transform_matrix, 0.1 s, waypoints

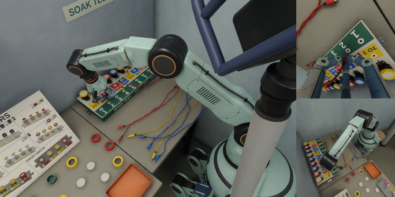R 557 154 85, -5 -26 -96, 96 24 -11, 5, tips 0 -12 146, 8 6 145, -8 5 146. Base. Camera -1 489 781, 43 -49 -76, -77 -64 -3
matrix: -0.261 0.964 -0.046 0.557 0.934 0.240 -0.264 0.154 -0.244 -0.112 -0.963 0.085; gripper: 0.005; thumb: 0.000 -0.012 0.146; index: 0.008 0.006 0.145; middle: -0.008 0.005 0.146
base: 0.000 0.000 0.000

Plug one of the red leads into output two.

matrix: -0.262 0.964 -0.050 0.557 0.926 0.237 -0.296 0.154 -0.273 -0.124 -0.954 0.081; gripper: 0.014; thumb: 0.001 0.010 0.133; index: -0.015 -0.010 0.126; middle: 0.013 -0.011 0.130
